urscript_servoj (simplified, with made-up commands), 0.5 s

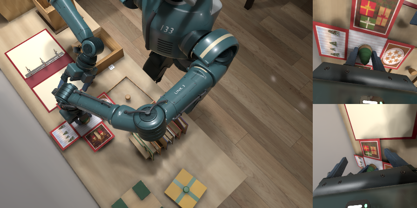R joints 113 28 -121 126 -130 69 18, 467 -86 81, 67 3 -74, -74 -4 -67, 110. L joints 96 12 -105 80 98 -78 -20, 496 18 31, 1 0 -100, -100 -7 -1, 40. Torso joints 347. Base. Camera 494 489 993, -25 -33 -91, -79 62 -1
right: servoj([1.9664, 0.4945, -2.1096, 2.2015, -2.2689, 1.2070, 0.3062])
right: rq_move(0)
left: servoj([1.6816, 0.2157, -1.8340, 1.3933, 1.7163, -1.3576, -0.3570])
left: rq_move(162)
set_torso([0.347])
set_base([0.000, 0.000, 0.0000])

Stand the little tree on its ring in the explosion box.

left: servoj([1.6791, 0.2160, -1.8345, 1.3940, 1.7132, -1.3553, -0.3560])
left: rq_move(123)
set_base([0.000, 0.000, 0.0001])
